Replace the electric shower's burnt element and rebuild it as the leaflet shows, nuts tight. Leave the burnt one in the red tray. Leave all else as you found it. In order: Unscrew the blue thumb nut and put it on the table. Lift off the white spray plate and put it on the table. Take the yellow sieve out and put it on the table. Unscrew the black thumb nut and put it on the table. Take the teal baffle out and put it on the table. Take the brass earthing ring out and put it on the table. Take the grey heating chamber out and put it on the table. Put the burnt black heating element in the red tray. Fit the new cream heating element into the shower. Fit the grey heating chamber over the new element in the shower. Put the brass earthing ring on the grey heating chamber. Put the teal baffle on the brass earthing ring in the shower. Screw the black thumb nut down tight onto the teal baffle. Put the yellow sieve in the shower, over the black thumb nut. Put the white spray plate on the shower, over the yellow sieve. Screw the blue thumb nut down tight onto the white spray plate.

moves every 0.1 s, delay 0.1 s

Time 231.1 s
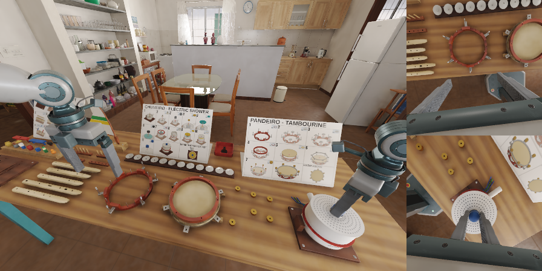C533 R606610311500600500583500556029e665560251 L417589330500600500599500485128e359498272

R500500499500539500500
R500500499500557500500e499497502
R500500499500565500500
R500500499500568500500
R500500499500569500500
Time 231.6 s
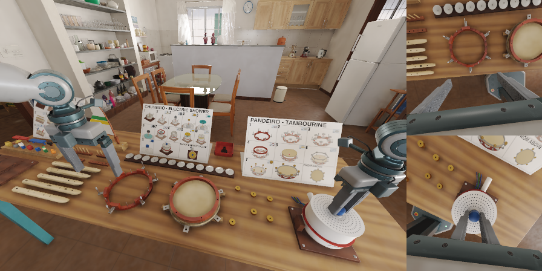C533 R607610311500600500600500493029e665558251 L417588330500600500599500485128e360498272

R500500499500569500500
R500500499500569500500e499497502
R500500499500569500500
R499500499500569500500
R499500499500569500500
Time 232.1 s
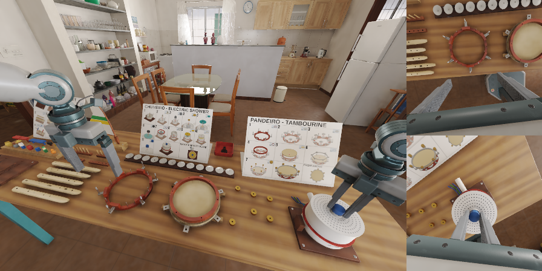C533 R607610311500600500546500411028e665558251 L417589330500600500599500485128e360498272

R499500499500569500500
R499500499500569500500e500497501 Le501501502
R499500499500569501500
R499500499500569501500
R499500500500569501500
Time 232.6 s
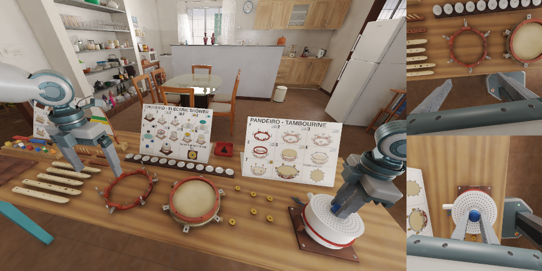C533 R607610311501600500439500421029e665557251 L417589330500600500599500485128e359498272

R499500500500569501500
R499500500500569501500
R499500500500569501500e500497500
R500500500500569501500
R500500500500569500500
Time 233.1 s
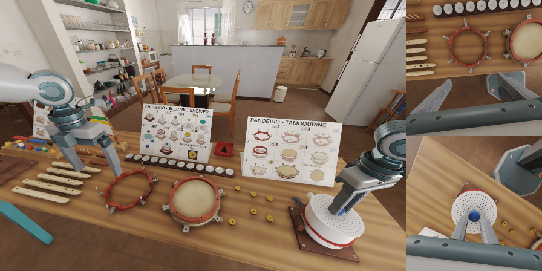C533 R607611311500600500401500511028e665558251 L417589330500600500599500485128e359498273

R500500500500569500500
R500500500501569500500
R500500500501569500500e501497500
R500500500501569500500
R500500500501569500500
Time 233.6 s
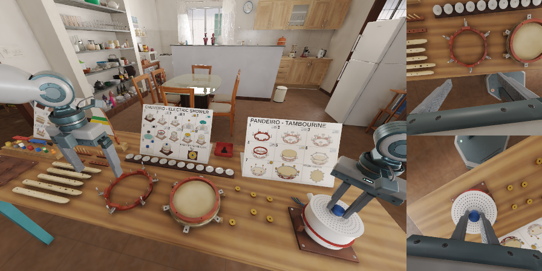C533 R607611311500600500449500586028e665557251 L417589330500600500599500485128e359498272

R500500500501569500500
R500500500500568500500
R500500500500553500500
hold
R500499499500512500500
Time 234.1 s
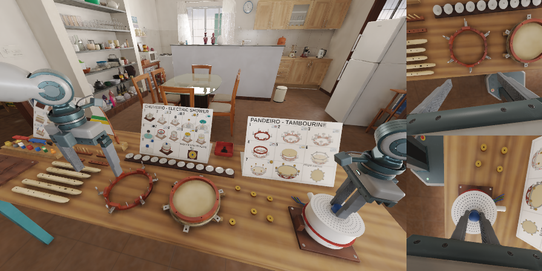C533 R606610311500600500541500591028e665556251 L417588330500600500599500485128e360498272

hold
hold
hold
R500499499500500500510
R500499499501500500509
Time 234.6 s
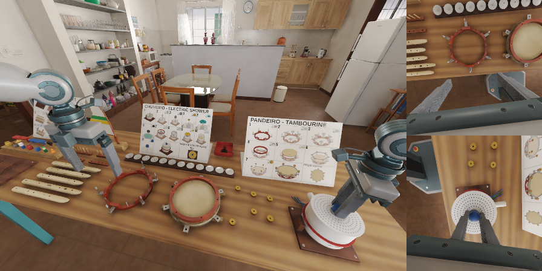C533 R606610311500600500544500590038e665556251 L417588330500600500599500485128e359498272

hold
hold
R500500499500493500500
R500500499500473500500e499498502
R500500499500452500500
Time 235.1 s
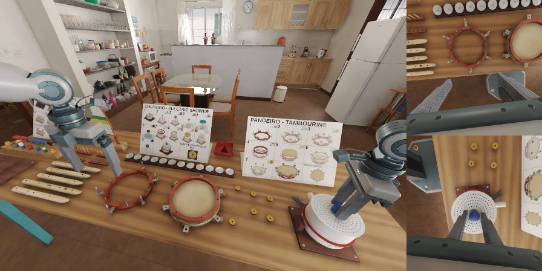C533 R607610311500600500534500594037e665556250 L417588330500600500599500485128e359498272

R500499499500438500500
R500499499500433500500
R500499499500431500500
R500499499500431500500e499501503
R499499499501431500500
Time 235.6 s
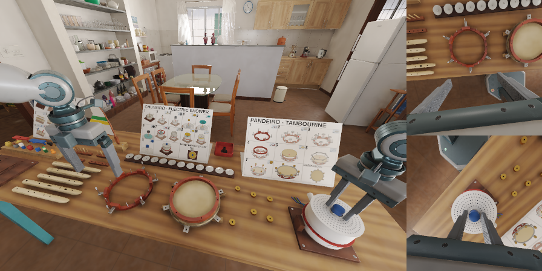C533 R607611311500600499434500575037e665557251 L417589330500600500599500485128e359498272

R499499499501431500500
R500499499501431500500e500500500
R500499499500431500500
R500499499500431500500
R500499500500431500500
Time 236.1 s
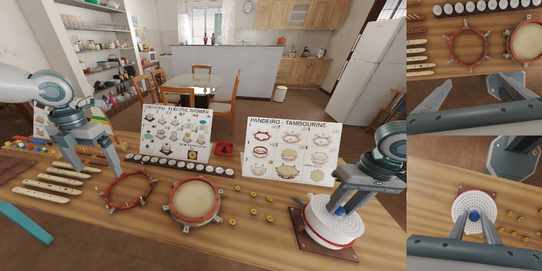C533 R607611311500600500400500492037e665558251 L417589330500600500599500485128e359498272

R500500499500432500500e500500501
R500500499500432500500
R500499499500431500500
R499499499500431500500
R500499499500431500500
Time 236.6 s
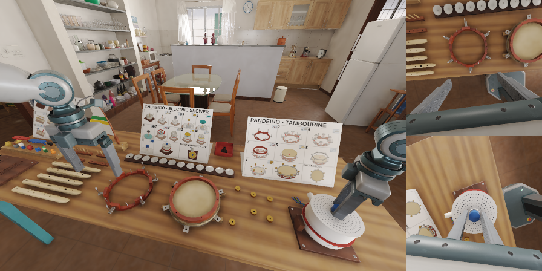C533 R606611311500600500464500407037e665558251 L417589330500600500599500485128e359498272

R500499499500431500500e500500501
R500499499500431500500
R500499499500431500500
R500499499500431500500
R500499499500431500500
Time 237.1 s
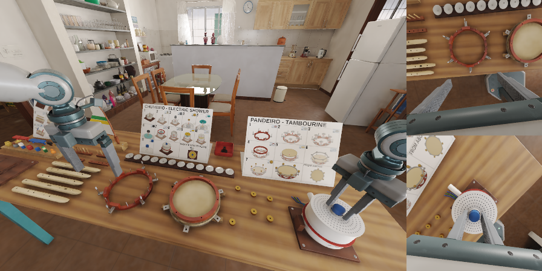C533 R607610311500600500562500421037e665558251 L417588330500600500599500485128e359498272

R500499499500431500500e499500502
R500500499500431500500
R500499499500432500500
R500500499500432500500
R500499499500431500500e500500501
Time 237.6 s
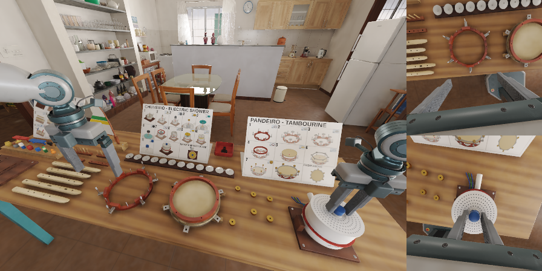C533 R607610311500600500600500502037e665559251 L417589330500600500599500485128e359498272

R499499499500438500500
R499499499500458500500
hold
hold
R500499499501499500462
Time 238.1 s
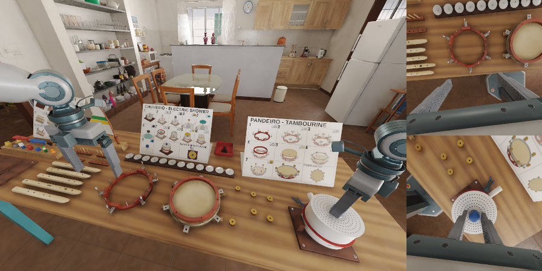C533 R606610311500600500583500556037e665559251 L417589330500600500599500485128e359498272

hold
hold
R500499499500500500500
R500499499500507500500
R500499499500527500500
R500499499500548500500
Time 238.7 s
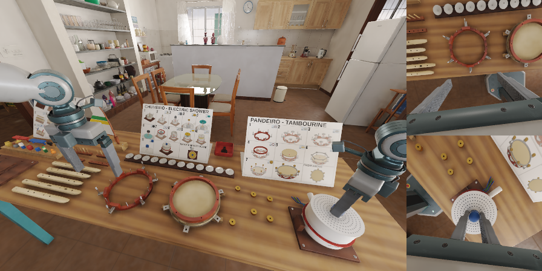C533 R606610311500600500588500547029e665559251 L417589330500600500599500485128e359498272

R500499499500562500500
R500499499500567500500e499497502
R500499499500569500500
R500499499500569500500
R500499499500569500500
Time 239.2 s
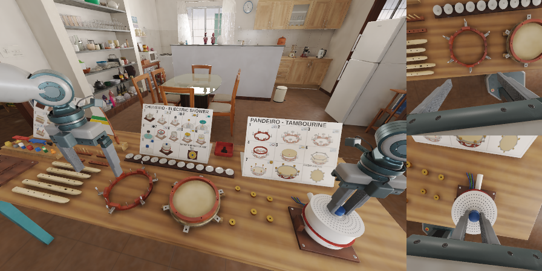C533 R607611311500600500593500463029e665559251 L417589330500600500599500485128e359498272

R500499499500569500500
R499499499500569500500e500497502
R499499499500569500500
R499499499500569500500
R499499499500569500500
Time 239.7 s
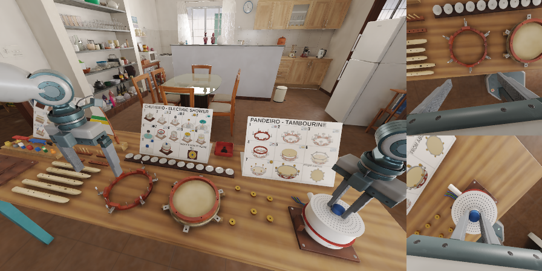C533 R607610311500600500517500401029e665557251 L417588330500600500599500485128e359498272

R499499499500569501500
R499499499500569501500
R499499500500569501500e501497499
R499499500500569500500
R499499500500569500500
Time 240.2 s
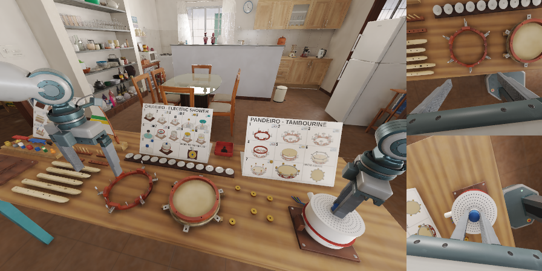C533 R607610311500600500424500435029e665557251 L417588330500600500599500485128e359498272

R499499500500569500500
R500499500500569500500
R500499500500569500500e500497501
R500499500501569500500
R500499500501569500500
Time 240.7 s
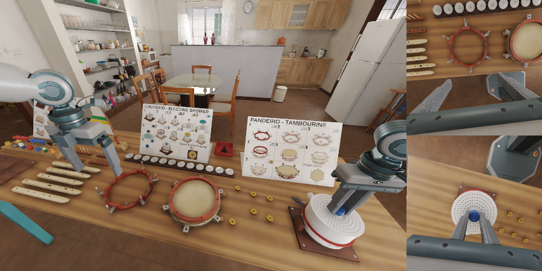C533 R607611311500600500409500541029e665557251 L417588330500600500599500485128e360498272

R500499500501569500500
R500499500501569500500
R500499500501569500500
R500499500501569500500e501497499
R500499500501569500500
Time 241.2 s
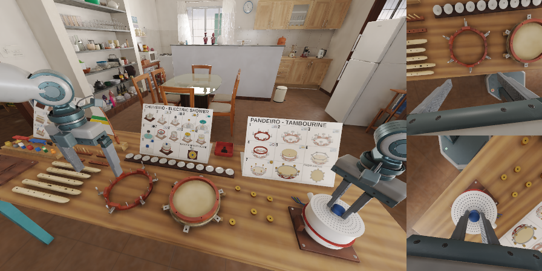C533 R606611311500600499478501598029e665557251 L417589330500600500599500485128e359498272

R500499500500562500500
R500499499500542500500
hold
hold
hold
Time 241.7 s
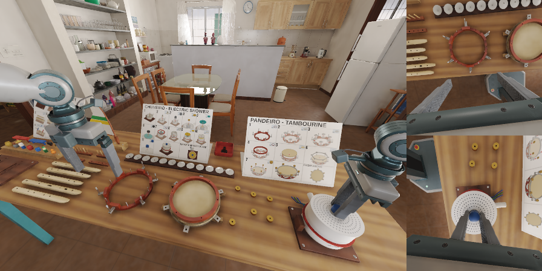C533 R606611311500600500543500590029e665556251 L417589330500600500599500485128e359498272

hold
R500499499500500500510
R500499499500500500509
hold
R500499499500484500500
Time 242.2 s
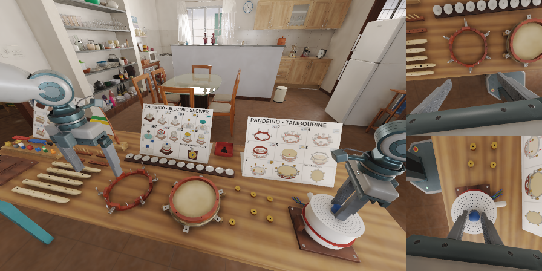C533 R606611311500600500544500590038e665556251 L417589330500600500599500485128e359498272

R500499499501462500500
R500499499501444500500e500498501
R500500499500436500500
R500499499500433499500
R499499499500433500500
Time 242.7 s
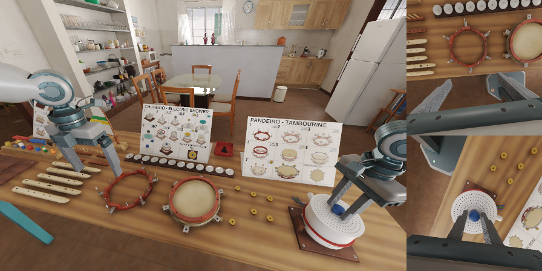C533 R607611311500600500461500592038e665556251 L417589330500600500599500485128e359498272

R500499499501433500500
R500499499500433500500
R500499499500432500500e501500500
R499499500500432500500
R500499500500433500500
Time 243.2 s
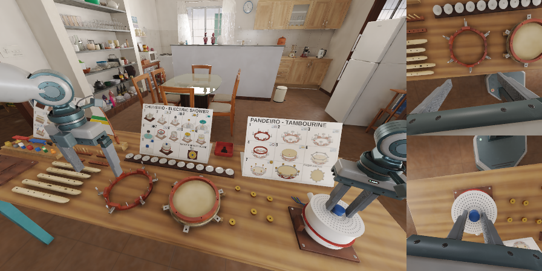C533 R606611311500600500401500517038e665557251 L417589330500600500599500485128e359498272

R500499499500433500500
R500499499500433500500
R500500499500432500500e500499501
R500500499500432500500
R500499499500433501500
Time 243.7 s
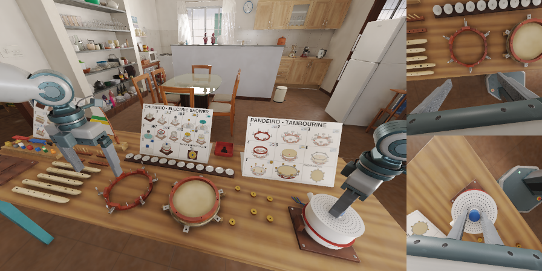C533 R607610311501600500433500426038e665557251 L417588330500600500599500485128e359498272

R499499499500433501500
R500499499500433500500
R500500499500432500500
R500499499500432500500
R500499499500433500500e499499502
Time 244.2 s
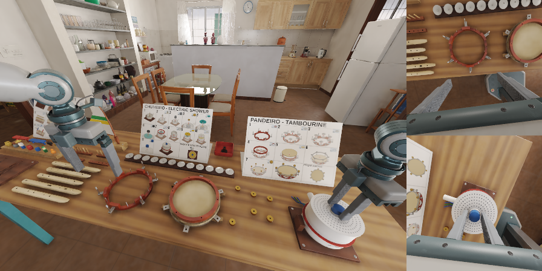C533 R607610311500600500518500402038e665558251 L417588330500600500599500485128e359498272

R500499499500433500500
R500499499500433500500
R500500499500433500500
R500500499500433500500
R500499499500433500500e500500501
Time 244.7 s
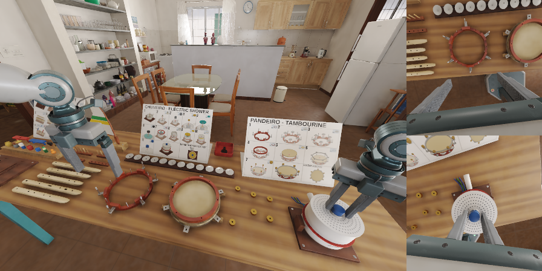C533 R607611311500600500592500462038e665559251 L417589330500600500599500485128e359498272

R500499499500448500500
R500499499500470500500
hold
R499499499501497500462
hold
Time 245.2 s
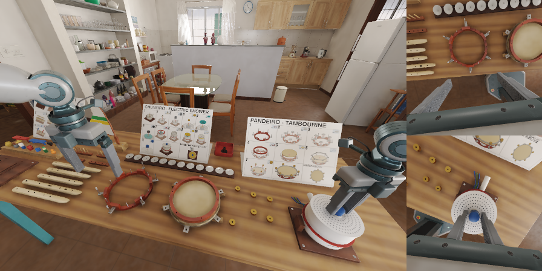C533 R607611311500600500600500507029e665559251 L417589330500600500599500485128e359498272

hold
R500499499
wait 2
R500499499500521500500
R500499499500541500500
R500499499500555500500
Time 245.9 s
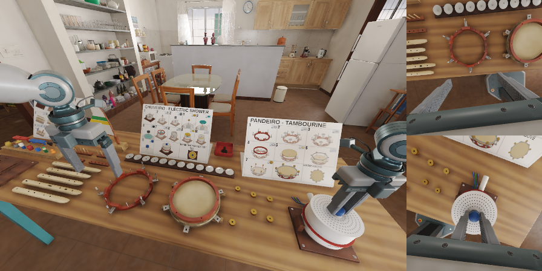C533 R607611311500600500599500487029e665559251 L417589330500600500599500485128e359498272

R500499499500559500500
R500499499500561500500e500498501
R500499499500561500500
R499499499500561500500
R499499499500561500500
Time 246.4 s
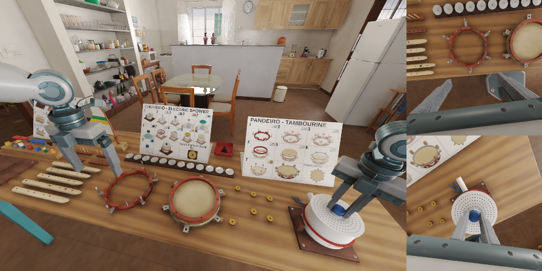C533 R607611311500600500552500414029e665558251 L417588330500600500599500485128e359498272

R499499499499561500500
R499499499499561500500e500497502
R499499499500561500500
R499499499500562500500
R499499499500562500500
